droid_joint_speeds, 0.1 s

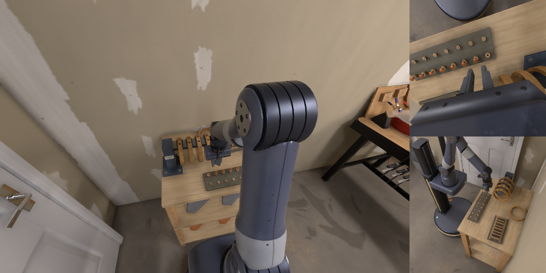R joints -1 27 102 1 47 -2, 459 10 114, 7 1 -100, -5 100 0, 19. Torso joints 539. Base. Head -10 43. Camera 22 139 711, 72 -12 -68, -17 -99 0

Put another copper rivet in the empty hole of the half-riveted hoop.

[0.04, 0.26, 0.10, 0.02, -0.38, -0.05, 0.83, 0.001, 0.000, 0.000, 0.00, 0.00, 0.00]
